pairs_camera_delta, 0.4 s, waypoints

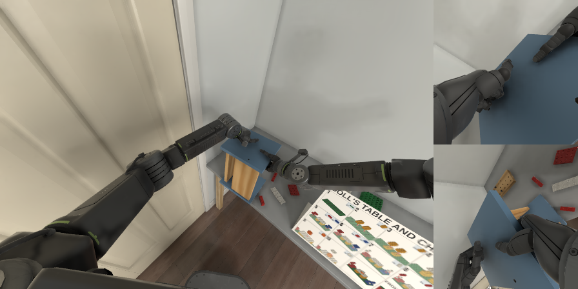R 193 37 677, -72 -53 44, 30 33 89, 14, tips 19 33 105, 17 63 107, 2 56 107, -10 51 103, -23 70 92. L 122 0 731, 3 65 76, -71 55 -45, 0, tips 62 -73 57, 18 -35 54, 5 -43 57, -8 -31 49, -17 -31 46. Base. Camera 1599, 0 -68 -73

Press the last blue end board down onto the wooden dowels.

R: position x=+3 y=+2 z=-1 rotation rx=+0.8 ry=-0.4 rz=+0.5 grip=+10 thumb thumb_x=-2 thumb_y=-9 thumb_z=+0 index index_x=+0 index_y=+5 index_z=-1 middle middle_x=+1 middle_y=+7 middle_z=-1 ring ring_x=+0 ring_y=+8 ring_z=+0 little little_x=+0 little_y=+7 little_z=-1 | L: position x=+0 y=+1 z=+2 rotation rx=-0.4 ry=-0.1 rz=+0.1 thumb thumb_x=+0 thumb_y=+0 thumb_z=+0 index index_x=+0 index_y=+0 index_z=+0 middle middle_x=+0 middle_y=-4 middle_z=+2 ring ring_x=+0 ring_y=+0 ring_z=+0 little little_x=+0 little_y=+0 little_z=+0 | base forward=+0 left=+0 turn_left=+0.0
